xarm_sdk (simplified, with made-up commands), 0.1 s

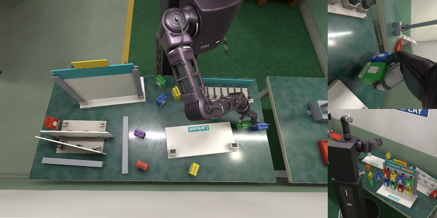R 471 119 73, 56 -16 -81, 27 96 0, 49, tips 12 7 105, 18 68 105, 3 69 105, -11 63 102, -23 64 92. Base. Camera 485 -410 920, -30 18 -94, 42 91 4
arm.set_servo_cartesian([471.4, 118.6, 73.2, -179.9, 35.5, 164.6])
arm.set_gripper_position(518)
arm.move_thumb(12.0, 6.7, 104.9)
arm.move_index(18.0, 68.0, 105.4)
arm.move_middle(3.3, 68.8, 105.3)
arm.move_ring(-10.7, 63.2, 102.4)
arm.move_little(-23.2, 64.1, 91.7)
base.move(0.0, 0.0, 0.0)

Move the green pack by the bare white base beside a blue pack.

arm.set_servo_cartesian([470.4, 124.2, 70.7, -180.1, 35.5, 164.6])
arm.set_gripper_position(361)
arm.move_thumb(12.5, 14.1, 104.8)
arm.move_index(17.8, 63.2, 105.2)
arm.move_middle(3.3, 66.7, 105.4)
arm.move_ring(-10.5, 62.3, 102.4)
arm.move_little(-23.1, 64.8, 91.7)
base.move(-0.2, 0.0, 0.0)
